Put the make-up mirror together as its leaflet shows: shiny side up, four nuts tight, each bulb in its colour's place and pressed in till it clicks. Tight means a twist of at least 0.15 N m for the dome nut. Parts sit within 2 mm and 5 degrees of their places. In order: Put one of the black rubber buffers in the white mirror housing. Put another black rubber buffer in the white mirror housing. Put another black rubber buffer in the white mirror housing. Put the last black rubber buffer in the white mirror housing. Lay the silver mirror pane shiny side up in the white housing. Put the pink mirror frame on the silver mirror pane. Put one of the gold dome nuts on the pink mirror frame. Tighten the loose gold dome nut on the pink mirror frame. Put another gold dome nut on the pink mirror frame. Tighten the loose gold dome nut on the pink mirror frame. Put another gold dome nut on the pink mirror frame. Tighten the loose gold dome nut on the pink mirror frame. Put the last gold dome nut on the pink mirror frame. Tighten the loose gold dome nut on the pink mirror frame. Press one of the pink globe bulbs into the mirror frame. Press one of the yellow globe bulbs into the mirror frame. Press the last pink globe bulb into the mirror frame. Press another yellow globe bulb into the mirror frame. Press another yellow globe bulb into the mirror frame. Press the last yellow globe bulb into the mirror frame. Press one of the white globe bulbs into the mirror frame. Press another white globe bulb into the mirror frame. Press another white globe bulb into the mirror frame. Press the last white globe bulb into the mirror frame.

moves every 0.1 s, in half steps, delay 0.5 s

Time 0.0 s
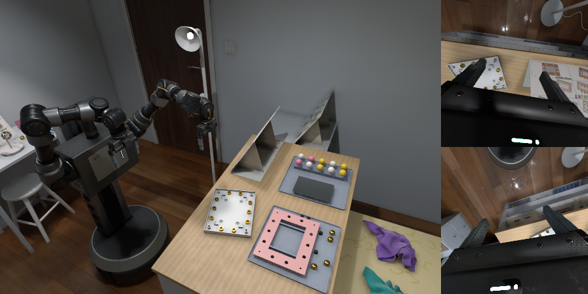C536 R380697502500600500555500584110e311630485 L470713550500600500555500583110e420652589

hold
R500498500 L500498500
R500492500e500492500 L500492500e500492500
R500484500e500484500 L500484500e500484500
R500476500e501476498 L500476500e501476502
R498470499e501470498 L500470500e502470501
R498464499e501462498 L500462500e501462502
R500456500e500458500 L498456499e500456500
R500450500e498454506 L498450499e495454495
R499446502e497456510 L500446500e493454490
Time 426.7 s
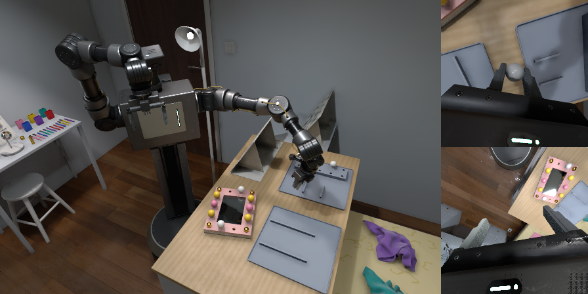C536 R422642482500600500596500527110e359575513 L574746496484596525584500555033e554656526

L403500445e460500459
L400500449
L399502453
L397504454
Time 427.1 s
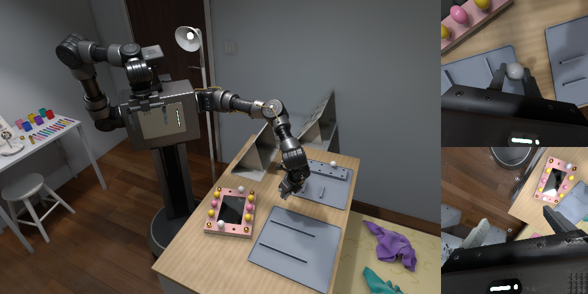C536 R422642482500600500596500527110e358574513 L556746480484596525584500555033e546655516

L395506460
L394508464
L395510468
L402512472e449510467
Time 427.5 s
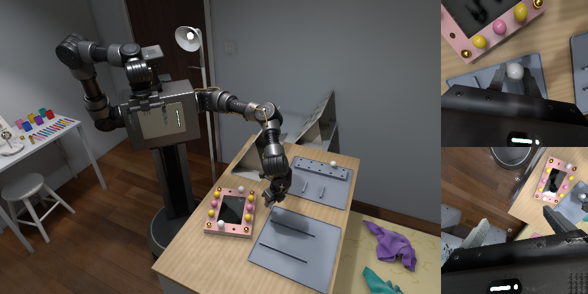C536 R422642482500600500596500527110e358574513 L538746470484596525584500555033e540655509

Re499500502 L421510479e456506473
L444510486
L469506493
hold
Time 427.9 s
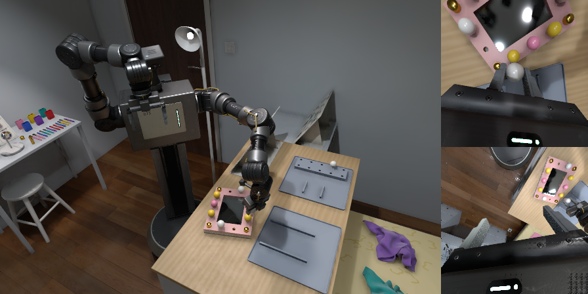C536 R422642482500600500596500527110e358574513 L513748461484596525584500555033e528658500

hold
hold
L500522500
L500544500
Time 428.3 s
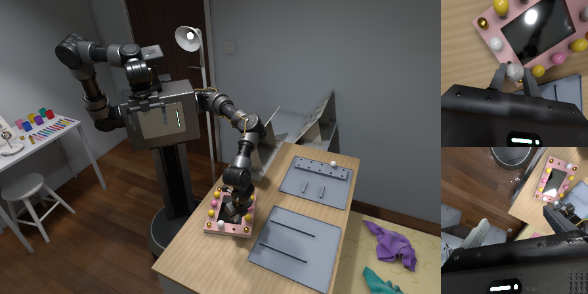C536 R422642482500600500596500527110e358575513 L499750457484596525584500555033e522660496

L502554501
L502548499
L500532500
L500516500
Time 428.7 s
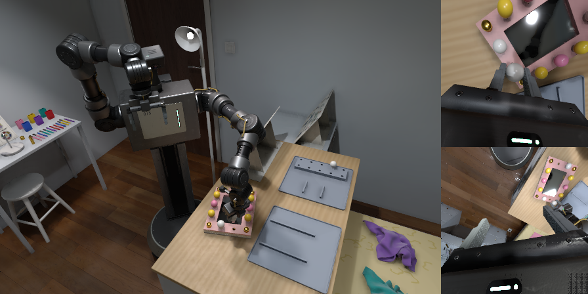C536 R422642482500600500596500527110e358574513 L498750456484596524584500555033e521661495

L499512502
L499516502
L500518500
L501518498
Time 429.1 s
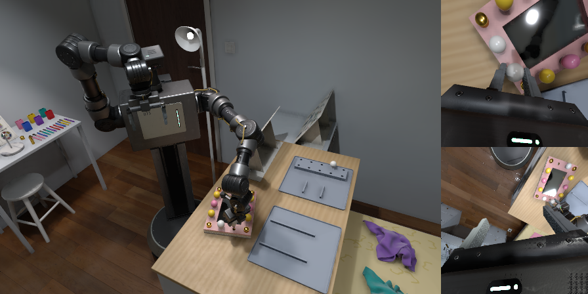C536 R422642482500600500596500527110e358574513 L498761456484595525584500555033e519667494

L500518500
L499518502
hold
hold
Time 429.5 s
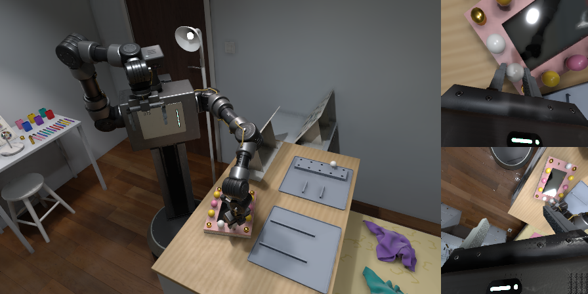C536 R422642482500600500596500527110e358574513 L498764457484596524584500555033e519670494

hold
L500502500
L500498500
hold
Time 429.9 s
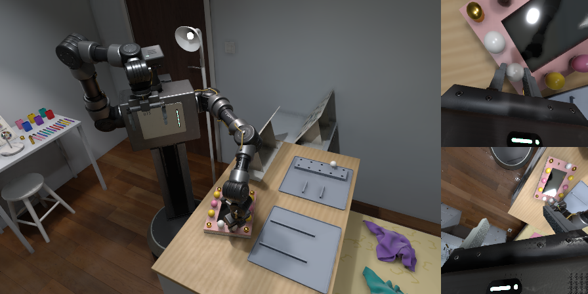C536 R422642482500600500596500527110e358574513 L498767456483596524584501555033e518671494

L500496500
hold
hold
L500500500
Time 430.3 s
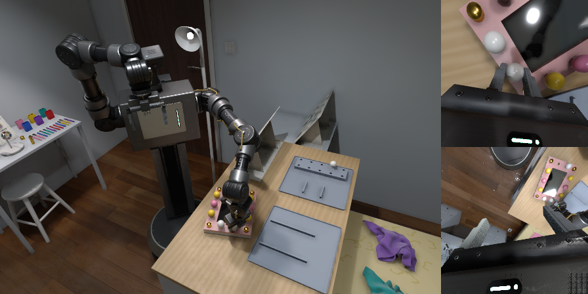C536 R422642482500600500596500527110e358574513 L498767456484596524584500555033e518671494

L500504500500500500514
L500504500500500500512
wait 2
L502498501
L500474500
L501448502
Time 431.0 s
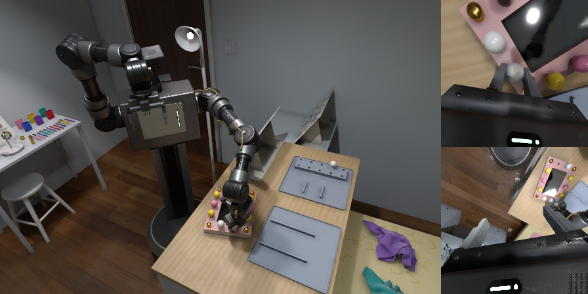C536 R422642482500600500596500527110e358574513 L498767456483596524584500555033e518671494

L516428511501504498500e524444511
L535424524501510498500e538434521
L560448544499520498500
L583478559499526498500
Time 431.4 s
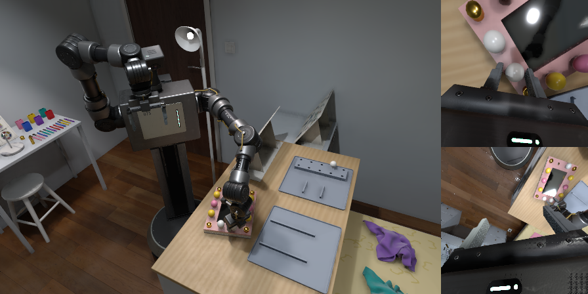C536 R422642482500600500596500527110e358574513 L498767456483596525584500555045e518672494

L593498566499528498500
L595500567499530498500
L595500567499530498500e557476554
L593500568501530496500e555480555
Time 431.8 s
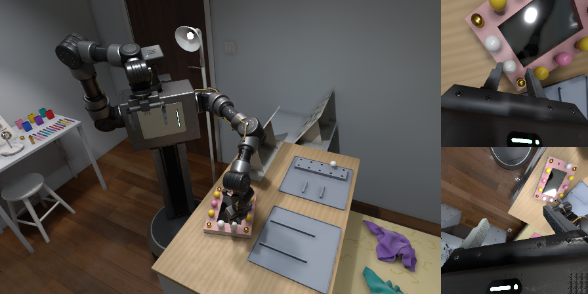C536 R422642482500600500596500527110e358574513 L501754459485596525585500552045e523661496

L595498569501530496500e551482556
L595500567501530496500e548486557
L594500564501528496500e542486556
L593500566501528496500e540488557
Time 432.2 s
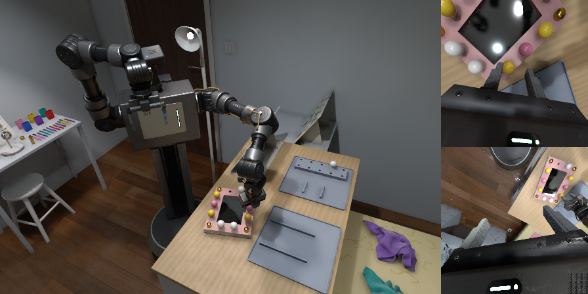C536 R422642482500600500596500527110e358574513 L522751473493597525595499531045e541655510

L593500566503530497500e537488558
L593498566503530497500
L593498566503528497500
L595500567503528497500
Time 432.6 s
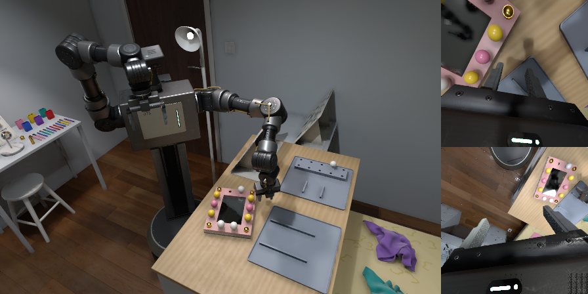C536 R422642482500600500596500527110e358574513 L542751487501597526599496510045e551652522

L595500567505530495500
L593500566505530495500e528512562
L593500566505528495500e526510563
L593500566505528495500e524516563
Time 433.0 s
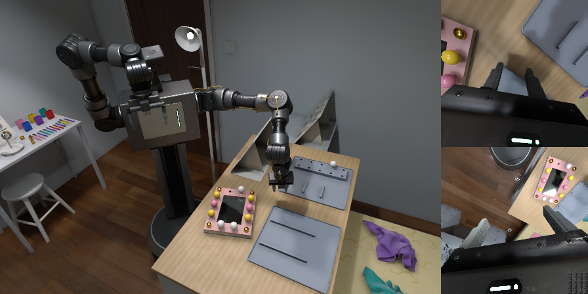C536 R422642482500600500596500527110e358574513 L562751501508596526599495489045e559650535

L595498567505530495500e520516560
L593500566507530496500e518522561
L594500564507528496500e516530561
L593498566507528496500e514532560
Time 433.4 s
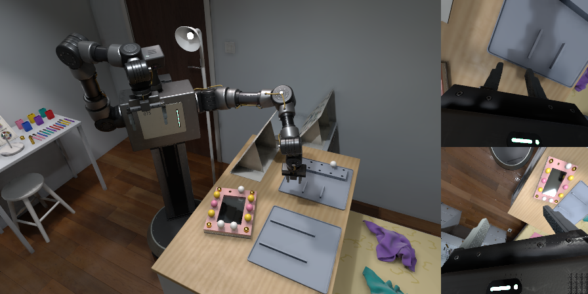C536 R422642482500600500596500527110e358574513 L581751515516595527595493468045e564652548

L595498567507528496500e510524553
L595498567509528496500e507522541
L594498564509528496500e506524539
L594498564510528495500e506524531
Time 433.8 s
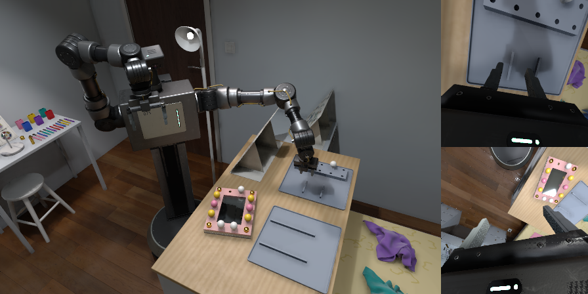C536 R422642482500600500596500527110e358574513 L601751529524593527585493449045e568657560

L593500562510528495500e502520521
Re501502504 L587498558509526496500e501520513
L572498547507522496500e500520506
L551498533505516495500
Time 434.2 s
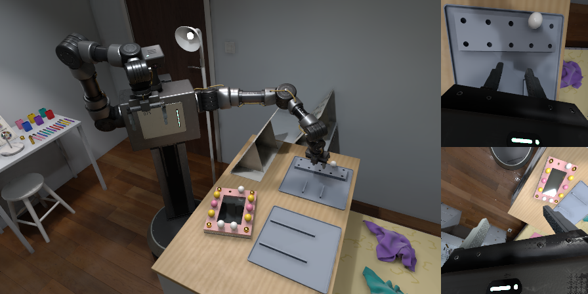C536 R422642482500600500596500527110e358574513 L619751541530592527575495434045e570660568

L527498516
hold
hold
hold
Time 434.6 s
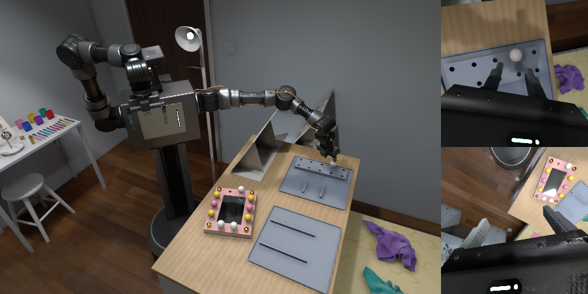C536 R422642482500600500596500527110e359575514 L638751555537589527561499421045e570665572

L501500498500500500500
hold
L498512499
L499532498
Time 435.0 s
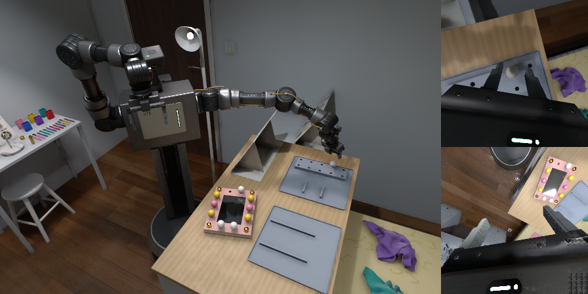C536 R422642482500600500596500527110e359574514 L645751559540588526555500416045e570667573

L499550498
L501562498
L500560500
L498552499
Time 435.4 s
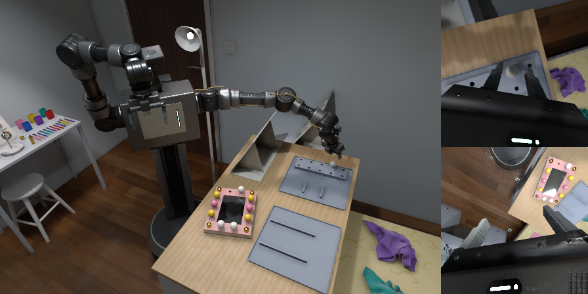C536 R422642482500600500596500527110e359574514 L645751559540588526555500417045e570667572

L498534499
hold
L500502500
hold
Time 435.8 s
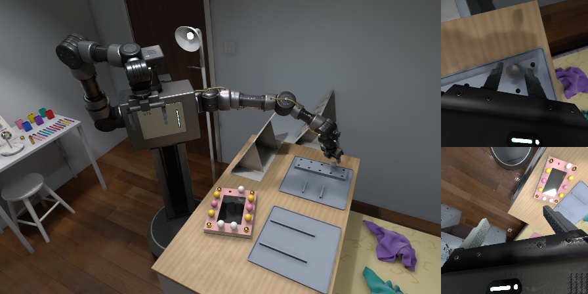C536 R422642482500600500596500527110e358574514 L645762559540588527555500417045e569674567

L500500500500500500478
hold
hold
hold
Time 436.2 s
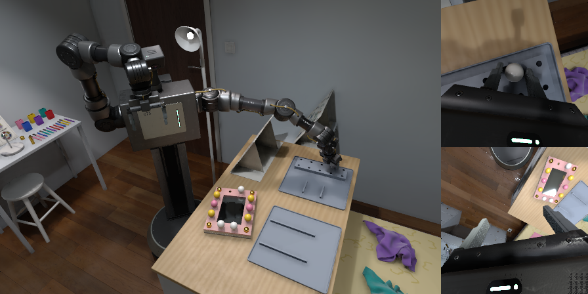C536 R422642482500600500596500527110e358574514 L645768559540588526555500417045e569678565

hold
hold
L498474499
L496446499
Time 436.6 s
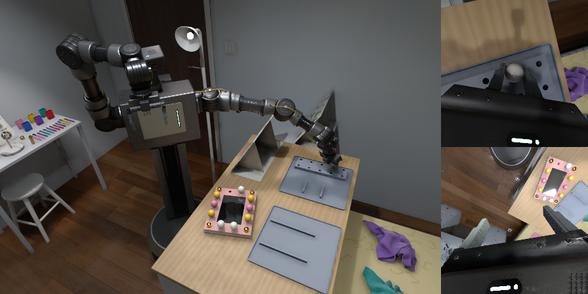C536 R422642482500600500596500527110e359574514 L645768559540588526555500417033e569678565

L488422492
L476412481
L458422457
L443444436
L430464426
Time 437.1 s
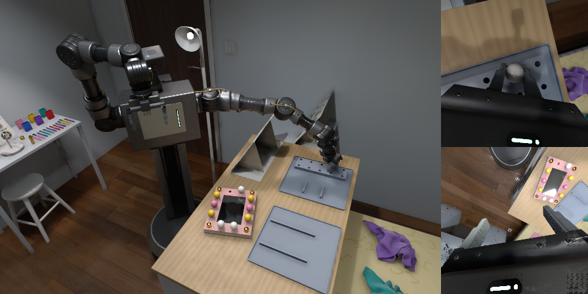C536 R422642482500600500596500527110e358574514 L645765559540588526555500416033e569676566

L418478424
L409486432e496484476
L404492437e497482468
L398496442e494472463
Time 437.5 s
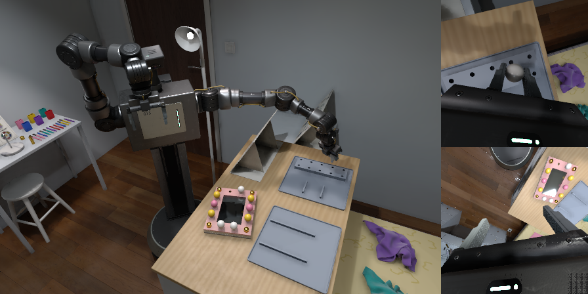C536 R422642482500600500596500527110e359574514 L637748551541588526555499416033e570665573

L395498445e492464456
L395498451e489456451
L393500459501500502500e485458442
L391500465e483464441
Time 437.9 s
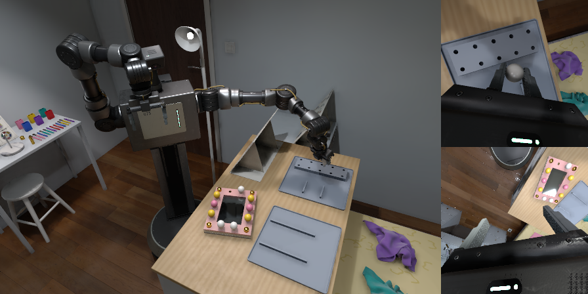C536 R422642482500600500596500527110e359574513 L619744536541587526555499416033e570661569

L388500470e480468438
L387500474e477472435
L388502476e471474427
L388502478e467476426
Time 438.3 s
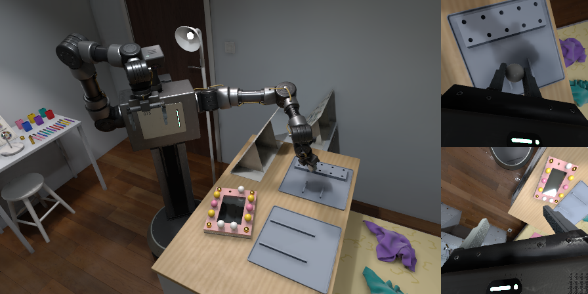C536 R422642482500600500596500527110e358574513 L597743526541588526554499416033e568653559

L385502482e462474423
L383502487e451472415
L384502490
L383504494e438484412
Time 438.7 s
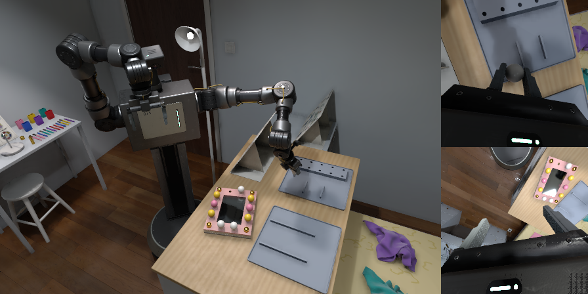C536 R422642482500600500596500527110e358574513 L577743521541588526554499416033e565649550

L385508494e432484412
L384510498e425494412
L382512500e422508415
L383514502e417516418
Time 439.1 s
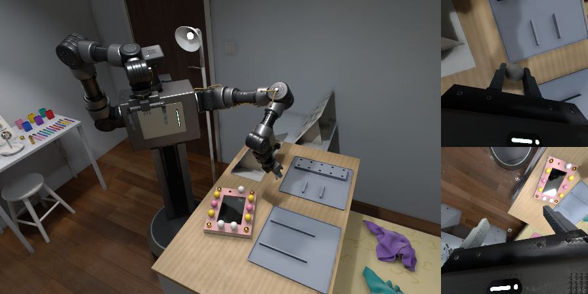C536 R422642482500600500596500527110e359574513 L551743517541588525554499416033e554642530

L384516506
L388518507
L396520506
L415518505
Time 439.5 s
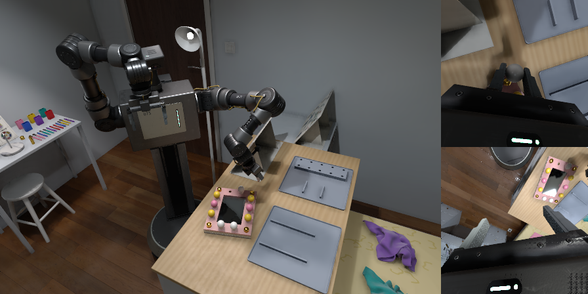C536 R422642482500600500596500527110e359574514 L528745516541588525554499416033e539641512

L440514506
L467508505
hold
hold
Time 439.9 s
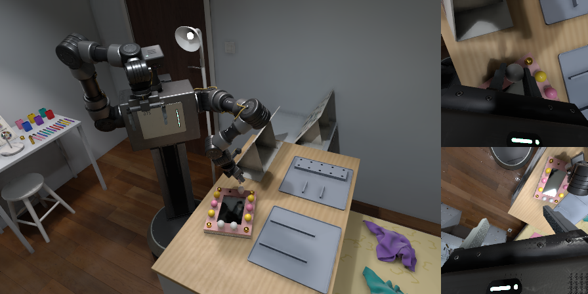C536 R422642482500600500596500527110e359574513 L505748516541588526554500416033e521646497

hold
L500522500
L498544499e490540491
L500554500e486546490
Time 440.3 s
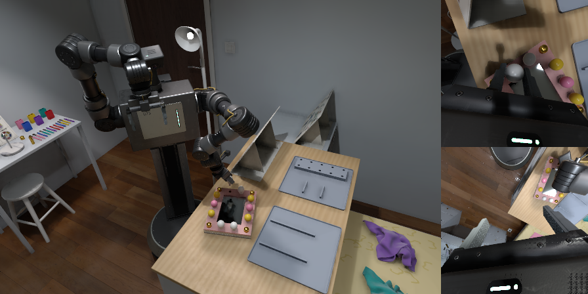C536 R422642482500600500596500527110e358574513 L497750517540588526555500416033e513649493

L501548498e491542493
L500532500
L499516502
L499512502
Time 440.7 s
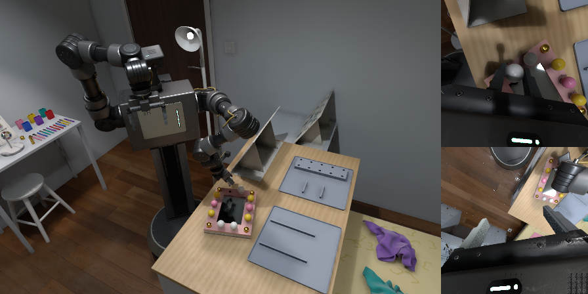C536 R422642482500600500596500527110e358574513 L497754518540588527555500416033e513653492

L500516500
L500518500
L500518500
L500518500
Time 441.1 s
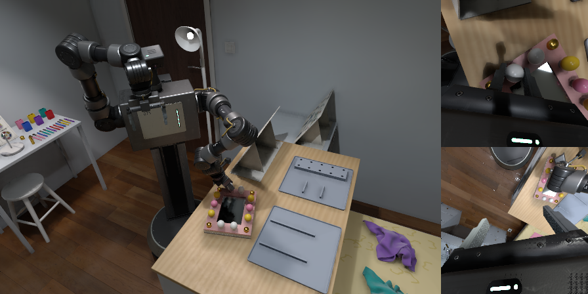C536 R422642482500600500596500527110e358574513 L497761517540588526555500416033e512659491

L500516500
L500510500
hold
hold
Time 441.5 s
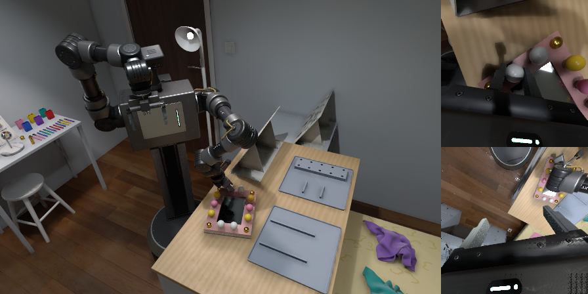C536 R422642482500600500596500527110e358574513 L497765517540588526555500416033e512662491

hold
L501502498
L501498498
L501496498
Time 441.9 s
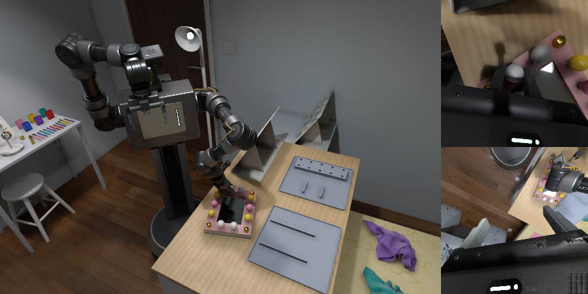C536 R422642482500600500596500527110e358574513 L496766518540588526555500416033e511664491

hold
hold
L501500498
L501502498500500500514
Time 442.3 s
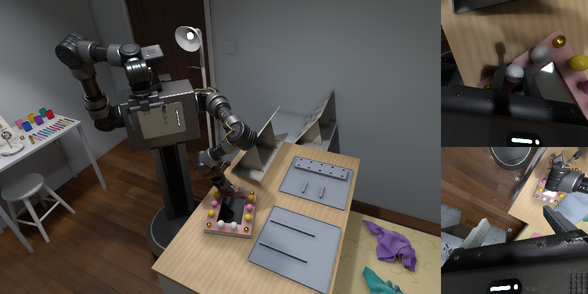C536 R422642482500600500596500527110e358574513 L496766518540588526555500416033e511664491

L501504498500500500512
hold
hold
L500496500
L499476502
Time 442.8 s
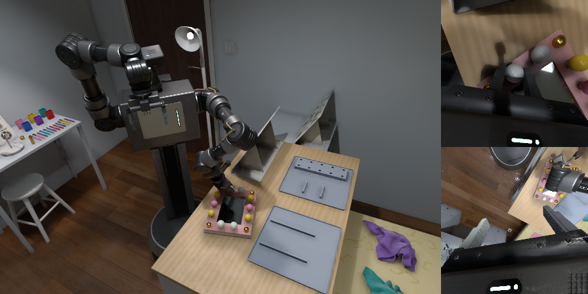C536 R422642482500600500596500527110e358574513 L496766518540588526555500416033e511664491

L499454502
L500428500
L500410500
L500402500e501398517
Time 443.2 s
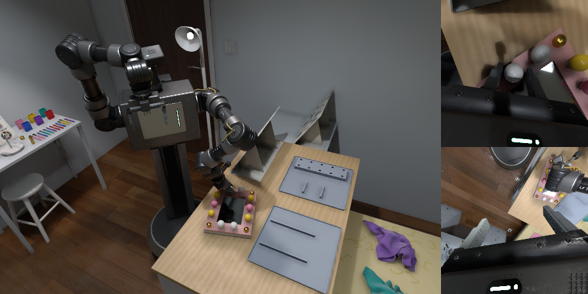C536 R422642482500600500596500527110e358574513 L497767517540588526555500416045e511664491

L500406500e486384521
L500422500e483400522
L499446502
L499474502
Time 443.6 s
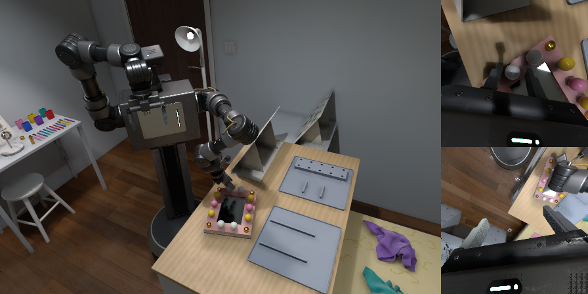C536 R422642482500600500596500527110e358574513 L497753517540588526555500416045e513652492

hold
L501500498
hold
hold
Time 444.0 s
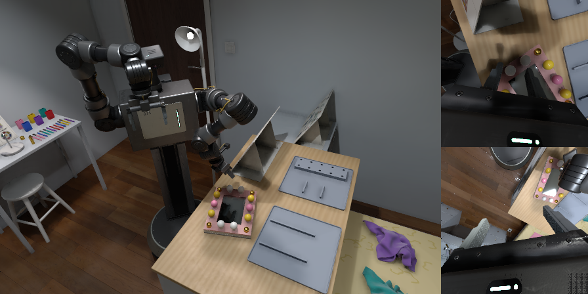C536 R422642482500600500596500527110e358574513 L496737517540588526555500416045e511633496

hold
hold
L502500501
hold
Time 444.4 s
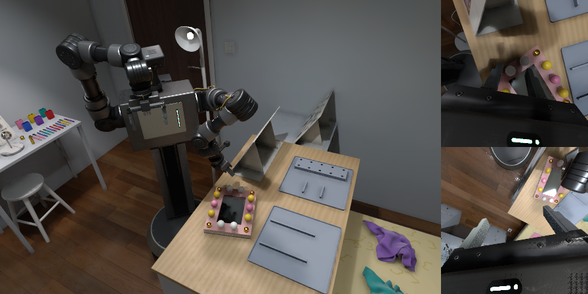C536 R422642482500600500596500527110e358574513 L497736517540588526555500416045e512632497

hold
hold
hold
hold
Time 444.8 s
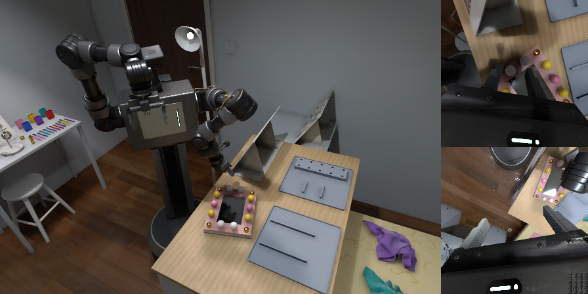C536 R422642482500600500596500527110e358574513 L497736517540588526555500416045e512632497

hold
hold
hold
hold
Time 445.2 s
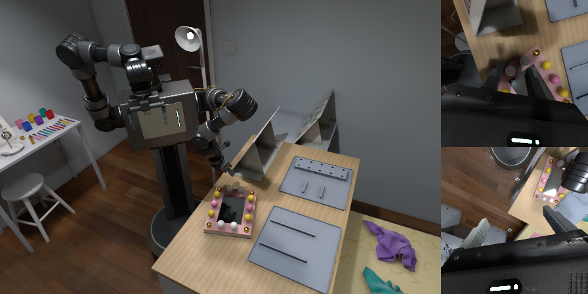C536 R422642482500600500596500527110e358574513 L497736517540588526555500416045e512632497

hold
hold
hold
hold
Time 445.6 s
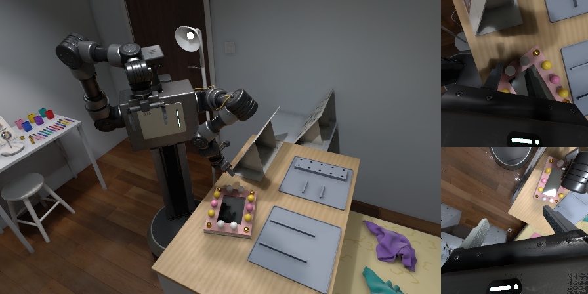C536 R422642482500600500596500527110e358574513 L497736517540588526555500416045e512632497

done
